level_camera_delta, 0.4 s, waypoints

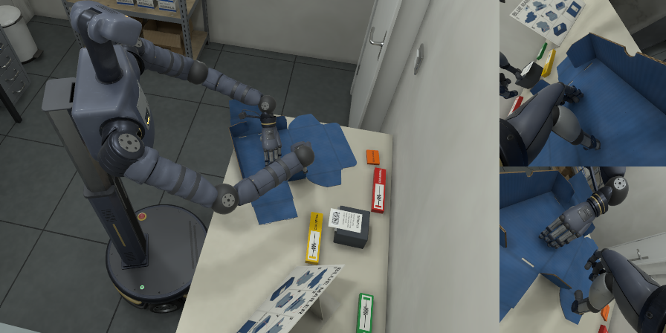R 211 1326 978, 31 95 7, -23 0 97, 31, tips 16 16 109, 15 79 111, 6 44 74, -10 40 66, -21 39 60. L 83 1422 1081, 2 100 -2, -14 2 99, 90, tips 16 10 123, 21 -98 126, 5 -92 124, -12 -100 122, -27 -98 106. Base. Camera 1437, 1 81 59, 100 -1 0

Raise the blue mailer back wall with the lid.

R503503500500500500539t500473515i500524513l500500500 L499516502501500502498t499494501i500500499m499493501r500499500l499499499 B500500500
